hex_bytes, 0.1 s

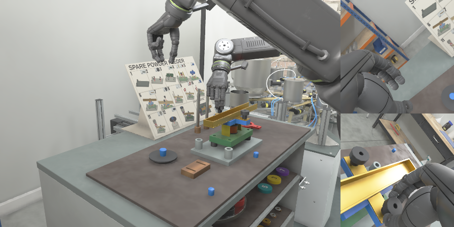R 169 251 929, -1 100 -6, -31 -6 -95, 21, tips 12 22 104, 20 55 106, 5 57 105, -8 34 55, -18 33 49. L -12 76 746, 0 100 0, 75 0 -66, 25, tips 13 -21 105, 20 -58 105, 5 -58 105, -8 -34 56, -18 -33 50. Base. Camera 397, 0 29 96, 100 0 0

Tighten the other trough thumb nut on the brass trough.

8057F67FF8047D5AA2F468058357E17F97DE7F27FA7E87F18008008007FD8007F48048027FF800800800B05800800800800800800800800800800800800800800800800800800
